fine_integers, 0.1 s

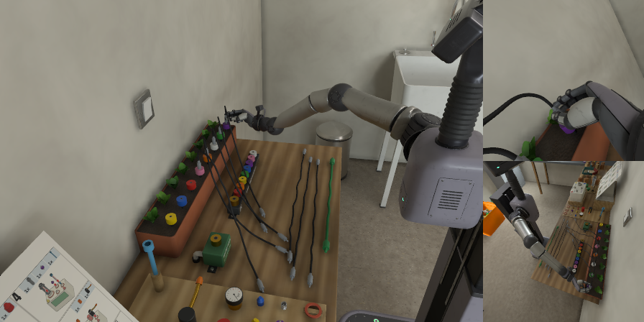R 721 -445 143, 95 31 -5, 31 -95 0, 6, tips 13 29 104, 21 45 105, 4 49 106, -8 36 47. Base. Camera 325 809 808, 22 -80 -56, -97 -24 -5
72057,-44456,14345,-21105,-3320,-20016,577,1257,2862,10418,2130,4541,10543,417,4857,10634,-824,3596,4678,0,0,0

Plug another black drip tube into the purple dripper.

72091,-44368,13491,-21216,-3288,-19824,0,1456,4968,9561,1770,3617,10092,412,3645,10040,-821,3552,4713,0,-15,0
